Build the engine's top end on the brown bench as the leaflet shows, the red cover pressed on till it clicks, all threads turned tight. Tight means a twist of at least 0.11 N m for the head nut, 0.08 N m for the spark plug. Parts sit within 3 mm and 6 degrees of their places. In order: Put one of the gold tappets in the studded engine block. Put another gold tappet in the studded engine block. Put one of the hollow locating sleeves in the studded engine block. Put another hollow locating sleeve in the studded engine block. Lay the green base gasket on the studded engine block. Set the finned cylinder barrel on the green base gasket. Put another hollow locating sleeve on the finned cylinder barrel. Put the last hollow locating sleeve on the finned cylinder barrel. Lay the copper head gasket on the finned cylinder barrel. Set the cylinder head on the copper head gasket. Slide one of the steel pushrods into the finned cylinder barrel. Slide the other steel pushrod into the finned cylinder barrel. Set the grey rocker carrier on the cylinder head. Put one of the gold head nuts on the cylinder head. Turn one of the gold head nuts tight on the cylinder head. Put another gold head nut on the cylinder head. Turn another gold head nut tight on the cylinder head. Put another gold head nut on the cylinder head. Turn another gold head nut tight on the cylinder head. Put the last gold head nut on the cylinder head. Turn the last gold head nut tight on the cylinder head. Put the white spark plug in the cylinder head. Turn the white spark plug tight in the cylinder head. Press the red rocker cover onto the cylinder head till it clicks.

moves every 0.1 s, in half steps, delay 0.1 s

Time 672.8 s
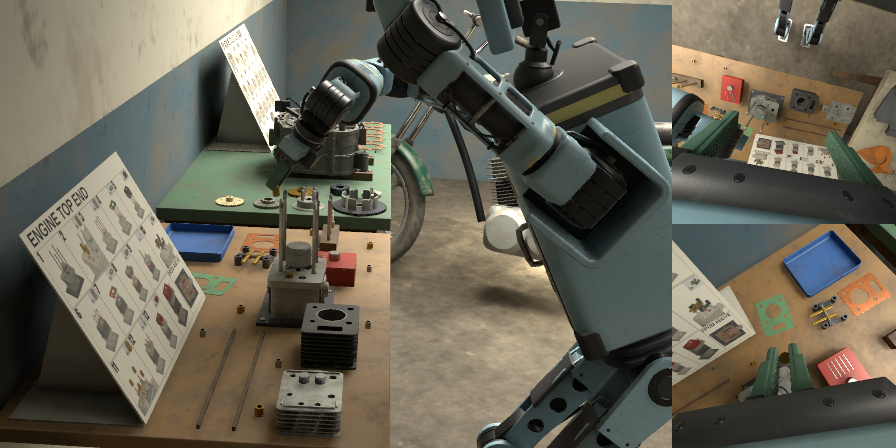C520 R469638692450584522541501591013e535586747 L526569654500600500493500400110e532550586

R471486411501494502500e460488421
R479500414500494506500e468496431
R488512421500496506500
R495518436502496506500
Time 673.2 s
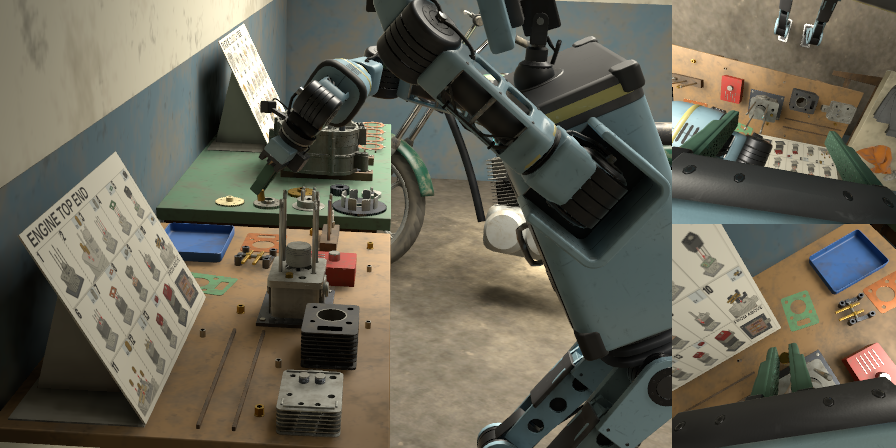C520 R465637673447582520537501593013e527585731 L526569654500600500493500400110e532550586

R501520444503498507500
R510534441503502507500
R517546436503508507500
R524552450503516507500
